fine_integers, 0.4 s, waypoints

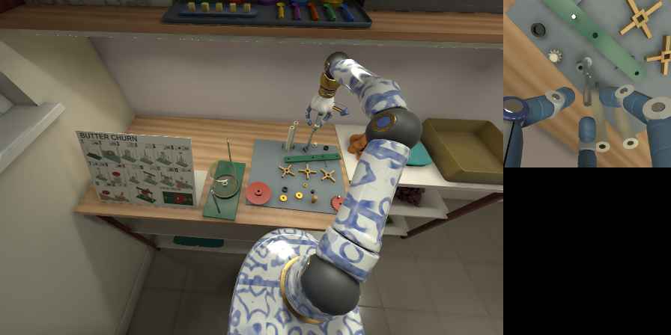R 647 -70 186, 0 0 -100, -32 95 0, 28, tips 0 -22 147, 19 11 146, -19 11 146. Base. Camera 13 156 738, 58 4 -81, 7 -100 0
64699,-6950,18581,5118,-30957,-56,2824,0,-2227,14669,1929,1115,14643,-1882,1103,14627,0,0,0

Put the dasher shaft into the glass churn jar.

64577,-7045,12464,5334,-30917,-41,2815,0,-2209,14648,1895,1156,14659,-1918,1143,14656,-1,4,0
